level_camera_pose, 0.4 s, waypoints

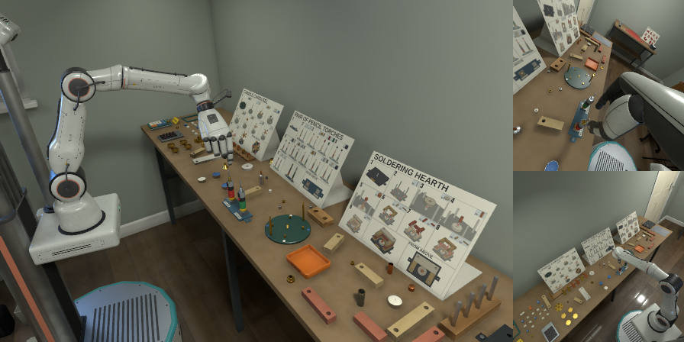R -156 610 1255, 8 100 5, 39 2 -92, 18, tips 21 38 177, 21 95 179, 9 59 99, -14 57 91, -31 56 81. Base. Camera 827, -3 48 88, 100 7 0
R461652564508600505539502408018t500500500i500500500m500500500r500500500l500500500 B500500500

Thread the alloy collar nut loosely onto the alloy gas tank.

R465652570487599499570509429018t500501500i500499500m500501504r500500503l501500503
